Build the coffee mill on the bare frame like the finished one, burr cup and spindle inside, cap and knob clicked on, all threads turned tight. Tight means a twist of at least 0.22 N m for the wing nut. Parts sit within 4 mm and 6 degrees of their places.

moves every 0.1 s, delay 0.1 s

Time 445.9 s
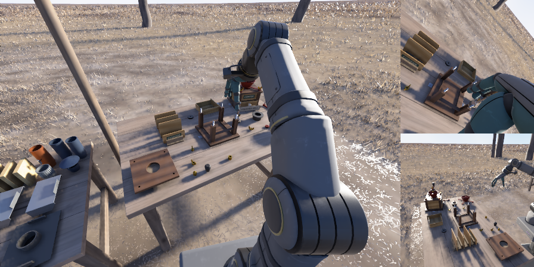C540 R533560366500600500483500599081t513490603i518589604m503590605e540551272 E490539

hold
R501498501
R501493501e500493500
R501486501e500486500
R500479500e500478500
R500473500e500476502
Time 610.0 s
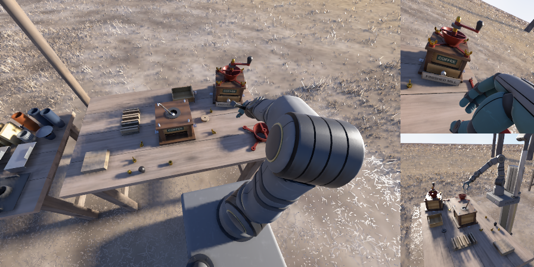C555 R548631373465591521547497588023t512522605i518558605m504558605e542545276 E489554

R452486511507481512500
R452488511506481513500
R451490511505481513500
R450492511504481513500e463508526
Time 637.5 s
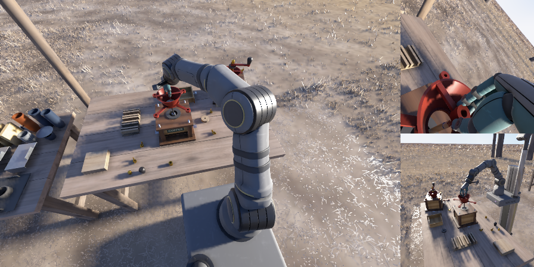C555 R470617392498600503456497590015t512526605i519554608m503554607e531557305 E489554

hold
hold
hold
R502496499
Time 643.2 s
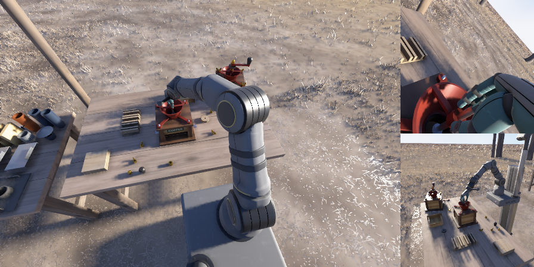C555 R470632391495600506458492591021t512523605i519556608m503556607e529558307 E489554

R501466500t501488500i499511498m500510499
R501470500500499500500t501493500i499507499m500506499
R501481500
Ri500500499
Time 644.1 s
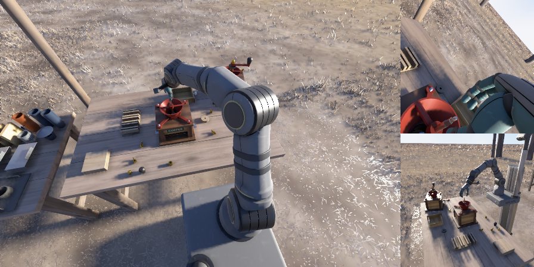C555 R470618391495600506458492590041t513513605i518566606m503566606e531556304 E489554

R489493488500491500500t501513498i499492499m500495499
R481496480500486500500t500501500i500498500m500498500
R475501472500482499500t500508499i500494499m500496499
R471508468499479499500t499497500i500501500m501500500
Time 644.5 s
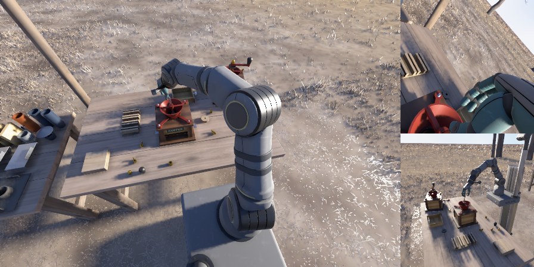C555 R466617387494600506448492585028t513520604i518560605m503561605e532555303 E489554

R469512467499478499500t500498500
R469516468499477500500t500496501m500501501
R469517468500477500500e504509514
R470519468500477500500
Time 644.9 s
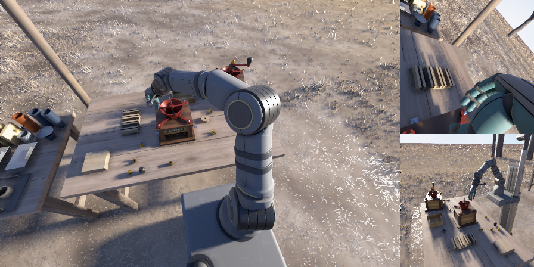C555 R454621375495600504427493568030t513518604i517560605m504561605e533556304 E489554

R471521469500478500500
R472522470499478500500
R472524470499478499500
R473525470499478499500
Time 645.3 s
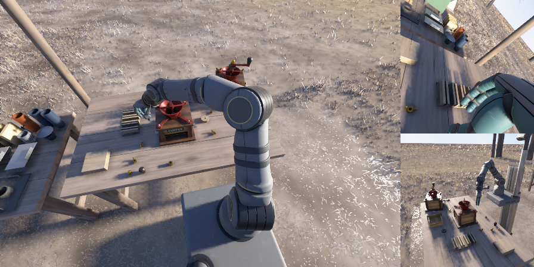C555 R443630363495600502409494542030t513518605i517561605m503560606e533562312 E489554

R473527471500478500500
R474528472500478500500
R475530473500477500500
R476532474500477499500
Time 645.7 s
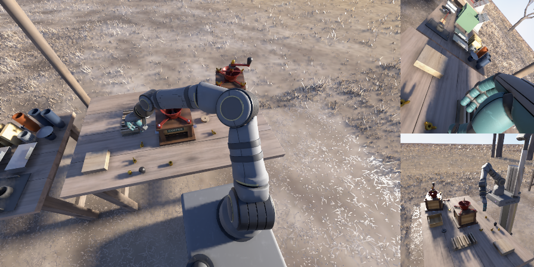C555 R433640352495600500401495516030t513518605i517561605m503560606e529570319 E489554

R477534475500478500500
R479536478500478500500
R481538479500478500500
R484540482500478499500
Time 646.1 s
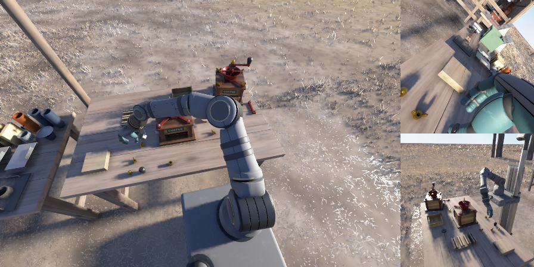C555 R426651345496600499400496492030t513518605i517561605m503560606e524579324 E489554

R486542485500478500500
R489544489501478500500
R493544492501479500500
R497540495501483500500
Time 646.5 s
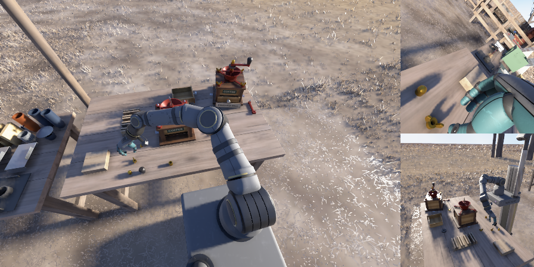C555 R421666340497600499406497465030t513518605i517561605m503560606e517594328 E489554

R499532497500487500500
R500519499
R501508500500497500500
hold
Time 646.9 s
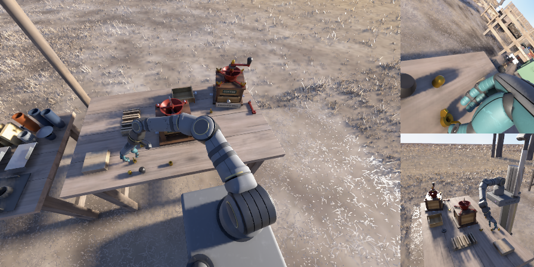C555 R420677339497600498413497452030t513518605i517561605m503560606e512606328 E489554

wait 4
R500499501
hold
hold
hold
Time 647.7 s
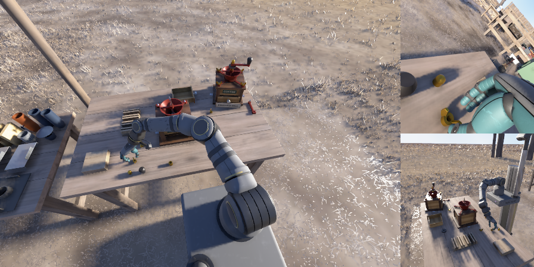C555 R420677339497600498412497452030t513518605i517561605m503560606e512606328 E489554

R502507499t500502500i500498501m500499500
R503515498
R503520498i500499500
R502518499
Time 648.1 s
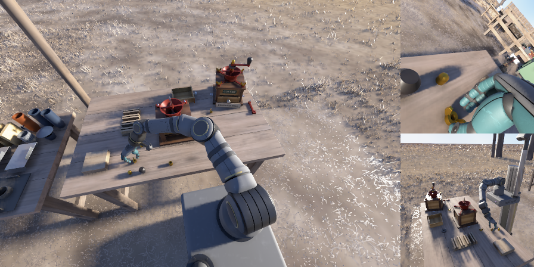C555 R420681338497600498412497452027t513519605i517559606m503559606e512608328 E489554

R502512499
R501505500
hold
hold
hold
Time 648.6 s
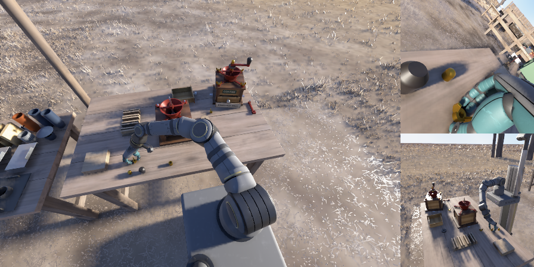C555 R420684339497600499412497452027t513520605i517559605m503559606e511610328 E489554

R501503500499499500500t500505500i500495500m500494500
hold
Ri500495500m500494499
Rt500506500i500495500m500494500
Ri500495500m500494500
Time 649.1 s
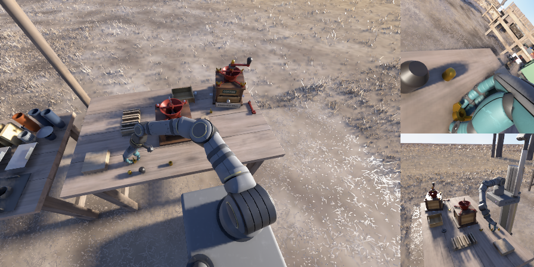C555 R420684339498600498413497451020t513521605i517554605m503553605e511610328 E489554

Rt500507499i500495500m500495500
Rt500509499i500495500m500494499
Ri500495500m500494500
Rt500504499i500499500m500499500
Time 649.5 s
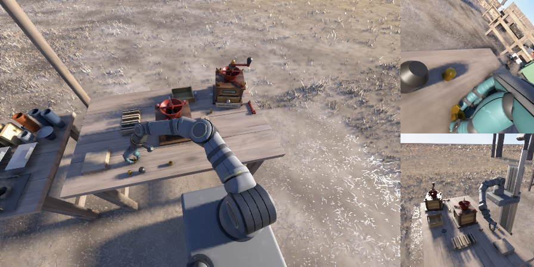C555 R420684339498600498413497451013t513523605i518550606m503548606e511610328 E489554

Rt500510497i500495498m500498498
Rt501517494i500491496m501497497
Rt502522493i499489495m501495497
R500499499
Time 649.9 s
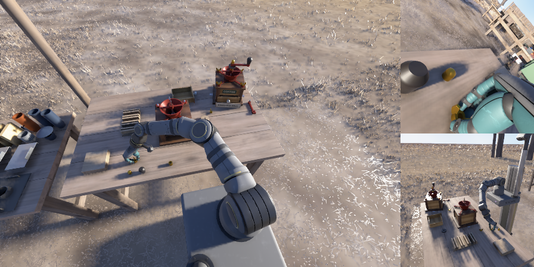C555 R420684339498600498413497451011t513524605i518548605m503547605e511610328 E489554

R500491499m500494497
R500488500
R501489500t502518494i500489496m500493497
hold
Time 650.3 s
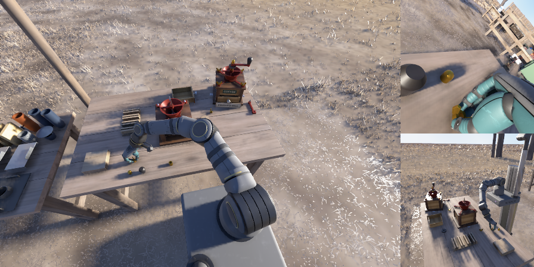C555 R420681338498600498413497451009t513526605i517549605m503547605e512608328 E489554

R501498500t501515495i499490496m501494497
Rt501513496i499492497m501495498
hold
R501493501500503500500m500495498
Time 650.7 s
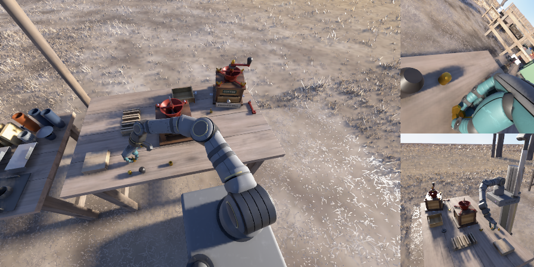C555 R420681338498600498413497451010t513526605i518549605m504547605e512608328 E489554

R502482501500509500500
R504471503501515500500
R507463505501519500500
R511460509500522500500t502515495i499490496m501494497e520458499
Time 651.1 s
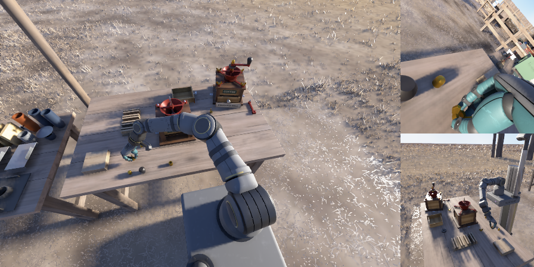C555 R421676339498600499409497459010t513526605i518549605m503547605e514602329 E489554

R514461512500523500500t503516495i498489496m501493497
R517462515499523500500t503518494i498488495
R520465517500522500500
R523467520500522500500
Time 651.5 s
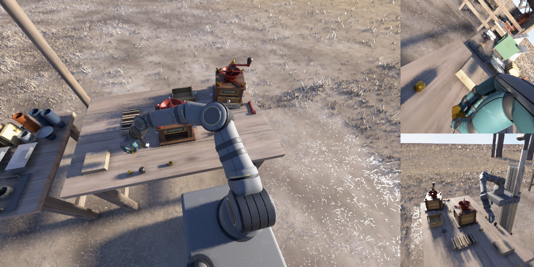C555 R425662342497600500401497485009t513526605i518549605m504547605e521587327 E489554

R525470521500523499500
R526472523500523499500
R527474523500523499500
R528476525500522500500
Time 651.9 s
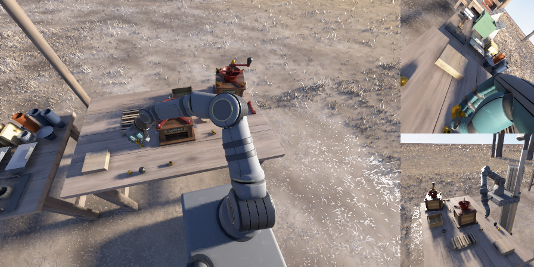C555 R433651350498600500401498513009t514526605i517549605m504547605e527573321 E489554

R529478526500523500500
R530480526500523500500
R530482527500523499500
R531487527500522499500
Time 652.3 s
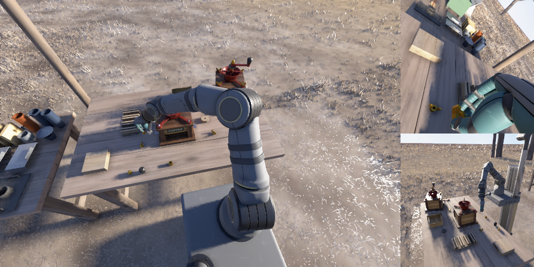C555 R443644358498600501408498540009t514526605i517549605m504547605e530564313 E489554

R531492528500522499500
R526501523500519500500
R518509516500514500500
R510512508500508500500
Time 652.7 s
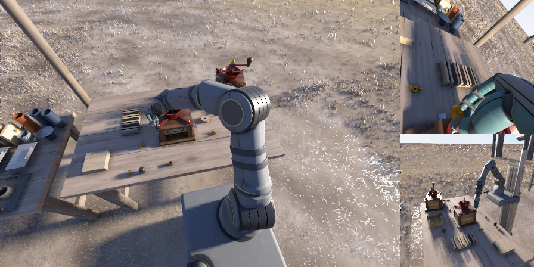C555 R454641368499600501422499563009t514526605i517549605m504547605e530559308 E489554

R504509503
Rt500518494m500493496
hold
hold
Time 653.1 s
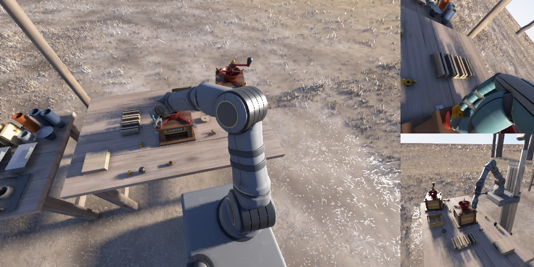C555 R456644370499600501427499568009t514526605i517549605m504547605e528559307 E489554

hold
hold
R501500501
hold
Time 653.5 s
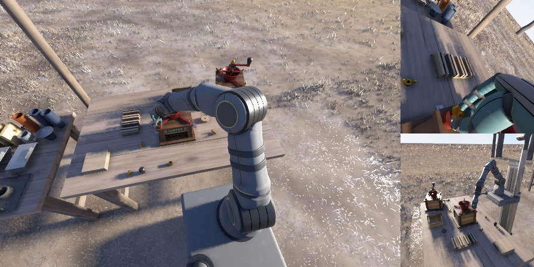C555 R456644370499600501427499568009t513526605i517548605m503547605e528559307 E489554

hold
R500501501502500499500
R499503501503500498500
R498505501
R499505501
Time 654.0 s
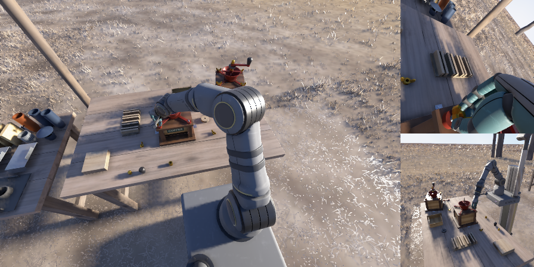C555 R456645370501600503427498568009t513526605i517548605m503547605e527559307 E489554

R501504501
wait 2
Rt501514496i500491497m500495498
R501501501t500505499i500497499m500498499
Rt500499500i500501500m500501500
R501499501t500499500i499501500m500502500
R501487501500499500500t500499500i499502500m500502500
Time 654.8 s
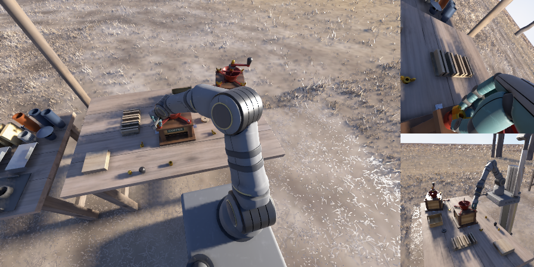C555 R455646370501600504427498568012t513524605i518549605m503547605e525559307 E489554

R499474500500498500500t500498500i500502500m500503500
R492470498500497501500t500495500i500506500m500507500
R482478495499495501500t500493499i500509500m500511500
R469496492499494501500t500496499i500508500m500510500
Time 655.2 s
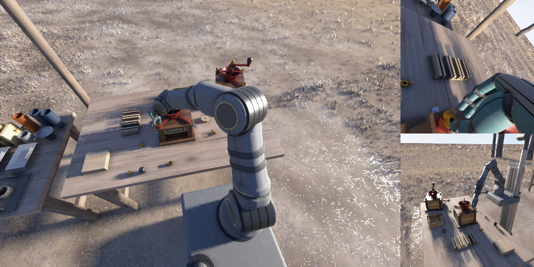C555 R455639370501600504425498567017t513522605i517552605m503551605e527558306 E489554

R459514490499492501500
R454531488499490501500i501502500
R454542488499489501500
R459550489500489501500
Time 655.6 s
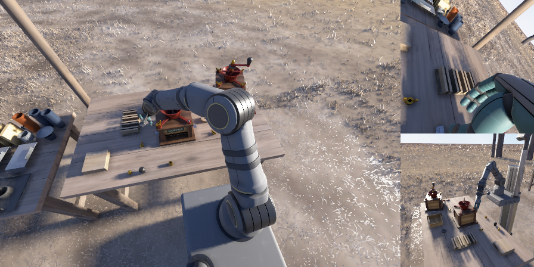C555 R440644366499600502419498558030t513518604i518560605m503561605e519565312 E489554

R464555490500489501500
R472560492500489501500
R479561494499489502500
R488554496499491502500
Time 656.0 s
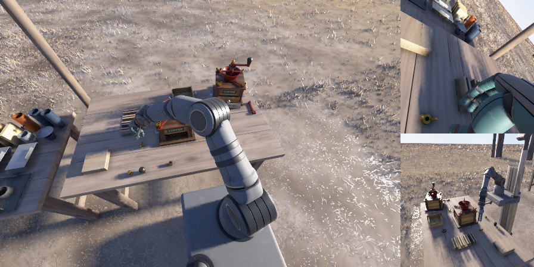C555 R427664363499600501412498547030t513518604i518560605m503561605e510580319 E489554

R495542499500494501500
R499525500500497501500
hold
hold
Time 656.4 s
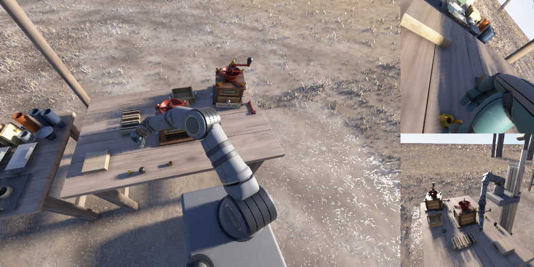C555 R425677362498600501408498540030t513518604i518560605m503561605e509588322 E489554

hold
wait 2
R501507500501500500500t500502500i500498500
R501514500t501513498i499491498m501496499
R501519500t500503500i500498500m501499500
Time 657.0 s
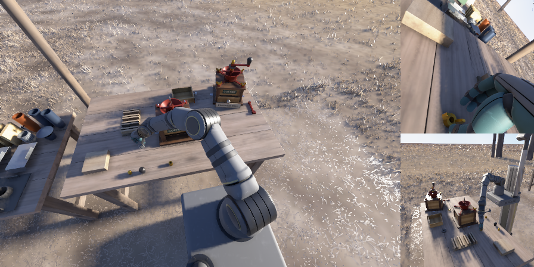C555 R425679362497600501408497540029t513519604i518559605m503561605e508590322 E489554

R501516500t501514497i500491498m500495499
R501510500t500495501i500504501m500501501
R501504500m500501501
Rt499491502i500506501
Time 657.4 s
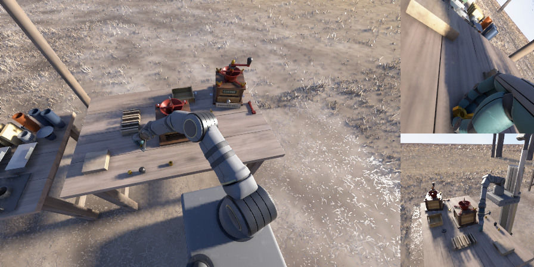C555 R425684362497600501408497540016t513527603i518554604m503557604e507593323 E489554

Rt499491502
Rt499491502i500501500
Rt499497501i500497500m500497500
Rt500502501i500495500m500495500
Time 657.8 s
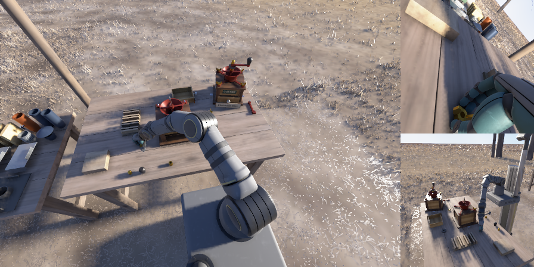C555 R424684363497600501408497540024t513523604i518559605m504559605e507593323 E489554

Ri500495500m500495500
Rt500503500i500495500m500494500
Rt500504500i500495500m500494500
Rt500505500i500495500m500494500
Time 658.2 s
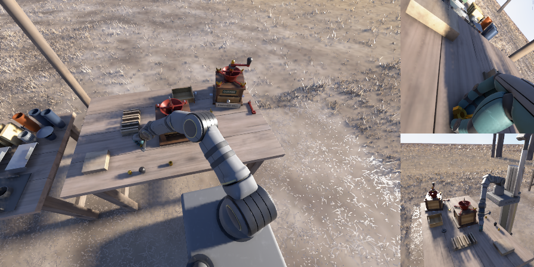C555 R424684363497600501408497540016t513525605i518553605m504553606e507593323 E489554

Ri500495500m500494500
Rt500502500i500497500m500499500
Rt500508497i500496498m500497498
Rt501515495i499492497m500496497
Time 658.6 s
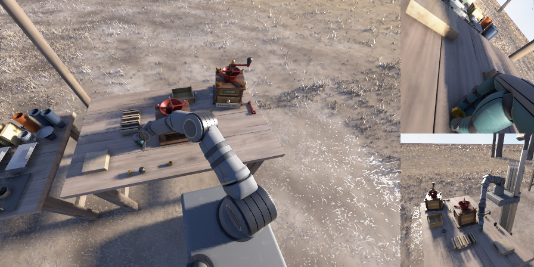C555 R424684363497600501408497540012t513525605i518550606m504550606e507592323 E489554

R501502500t501520493i499489496m500494497
R500495500i499490496
R500489500i500489496
R500488500m501493497
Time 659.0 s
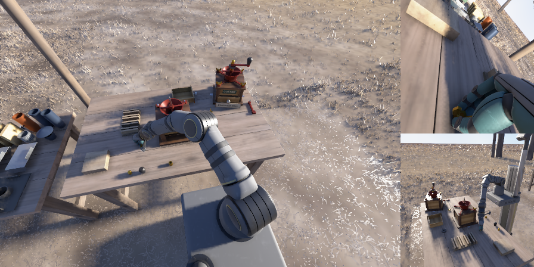C555 R425683362498600501408497540009t513527604i518549605m503549605e507592323 E489554

R501491500
hold
hold
hold
